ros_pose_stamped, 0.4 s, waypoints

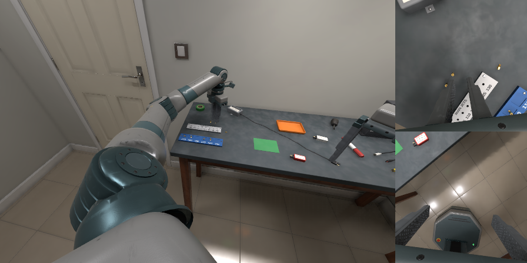R 575 40 251, 0 0 -100, 0 -100 0, 128. L 602 654 46, 0 -2 -100, -7 -100 2, 25. Camera 103 75 583, 42 64 -64, 84 -54 0
right_pose: {position: {x: 0.5747, y: 0.0402, z: 0.2511}, orientation: {x: 1.000, y: 0.000, z: -0.001, w: 0.001}}
right_gripper: {position: 0.1280}
left_pose: {position: {x: 0.6020, y: 0.6545, z: 0.0455}, orientation: {x: 0.999, y: -0.034, z: 0.000, w: 0.009}}
left_gripper: {position: 0.0250}

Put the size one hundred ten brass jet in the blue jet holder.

right_pose: {position: {x: 0.5744, y: 0.0399, z: 0.2510}, orientation: {x: 1.000, y: 0.000, z: 0.000, w: 0.000}}
left_pose: {position: {x: 0.6176, y: 0.6694, z: 0.0377}, orientation: {x: 0.996, y: -0.091, z: 0.003, w: 0.002}}
left_gripper: {position: 0.0249}
